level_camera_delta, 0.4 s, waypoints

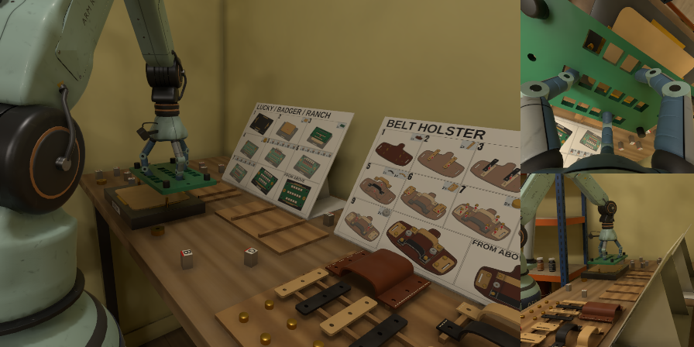R -228 236 818, 1 100 0, -60 0 80, 88, tips 0 -52 146, 45 26 146, -45 26 146. Base. Camera 337, 1 27 96, 100 -3 0

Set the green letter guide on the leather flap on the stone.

R449507517501500501485t500522496i471484493m529484493 B500500500
